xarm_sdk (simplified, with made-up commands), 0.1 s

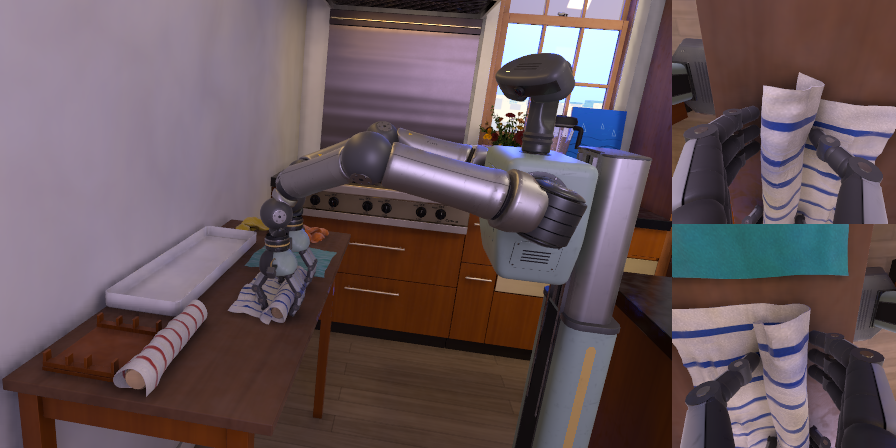R 614 -97 25, -10 0 -100, -100 -1 10, 56, tips 0 -38 145, 23 35 147, 0 35 147, -23 36 147. L 610 81 23, -9 0 -100, 100 0 -9, 57, tips 0 39 145, 23 -36 147, 0 -36 147, -23 -35 147. Base. Camera 355 1157 545, 12 -96 -27, -99 -14 8
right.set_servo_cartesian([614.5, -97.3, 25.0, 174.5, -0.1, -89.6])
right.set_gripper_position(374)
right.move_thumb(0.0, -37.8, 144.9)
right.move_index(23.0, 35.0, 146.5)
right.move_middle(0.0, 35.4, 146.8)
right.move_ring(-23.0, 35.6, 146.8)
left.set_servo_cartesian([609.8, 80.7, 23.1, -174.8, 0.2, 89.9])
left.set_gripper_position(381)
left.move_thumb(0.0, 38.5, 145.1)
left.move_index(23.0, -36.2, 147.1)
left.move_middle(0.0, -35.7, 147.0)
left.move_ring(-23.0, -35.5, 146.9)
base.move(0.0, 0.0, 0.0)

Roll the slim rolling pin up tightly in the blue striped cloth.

right.set_servo_cartesian([613.8, -97.8, 24.2, 173.6, 0.1, -89.6])
right.set_gripper_position(232)
right.move_thumb(0.0, -25.8, 144.9)
right.move_index(23.0, 23.0, 146.5)
right.move_middle(0.0, 23.4, 146.8)
right.move_ring(-23.0, 23.6, 146.8)
left.set_servo_cartesian([609.1, 79.9, 22.3, -174.3, 0.1, 89.9])
left.set_gripper_position(241)
left.move_thumb(0.0, 26.5, 145.1)
left.move_index(23.0, -24.2, 147.1)
left.move_middle(0.0, -23.7, 147.0)
left.move_ring(-23.0, -23.5, 146.9)
base.move(-0.2, 0.0, 0.0)
